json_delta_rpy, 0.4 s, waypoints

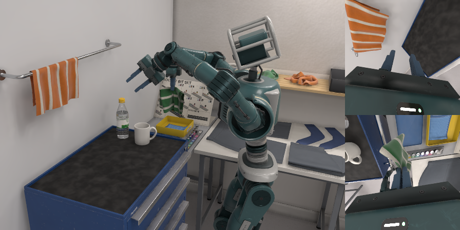R 412 -340 386, -1 0 -100, -20 -98 0, 3. L 516 204 565, 76 -1 -65, -65 1 -76, 40. Base. Camera 232 1509 973, 9 -92 -37, -99 -10 2

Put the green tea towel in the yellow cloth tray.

{"right": {"position": {"x": 4.3, "y": -143.6, "z": -69.7}, "rotation": {"roll": -0.1, "pitch": -0.4, "yaw": -6.7}, "grip": 0.00}, "left": {"position": {"x": 0.0, "y": -0.3, "z": 0.1}}, "base": {"forward": -0.1, "left": 0.0, "turn_left": 0.0}}
